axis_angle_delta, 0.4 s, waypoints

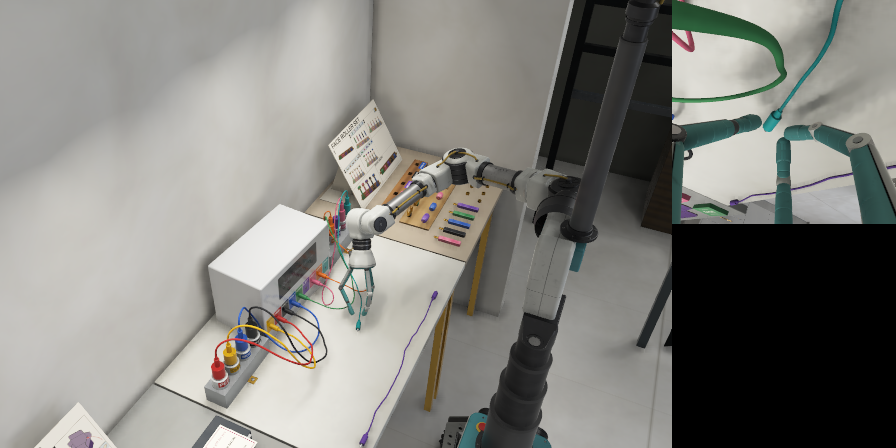R 520 61 895, -24 44 -86, -94 -34 9, 18, tips 0 -33 199, 6 3 200, -6 3 199. Base. Camera -20 1346 2341, 35 -71 -62, -90 -44 0

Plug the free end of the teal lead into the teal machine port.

position: -0.5 1.5 -3.0; rotation: 0.04 0.12 -0.99 1.0; gripper: 1.8; thumb: 0.0 0.0 0.0; index: 0.0 0.0 -0.1; middle: 0.0 0.0 0.0
base: 0.0 0.0 0.0
